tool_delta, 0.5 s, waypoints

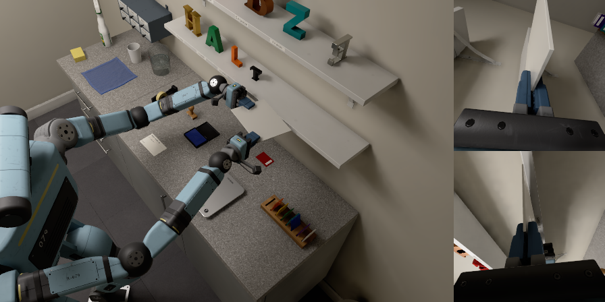R 94 1023 893, 69 8 72, -8 100 -4, 2. L 84 1029 1056, 71 3 -70, -8 100 -4, 2. Camera 1417, 0 78 63, 100 0 0

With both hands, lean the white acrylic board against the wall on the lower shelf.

R500500500500500500522 L499503502499498499498
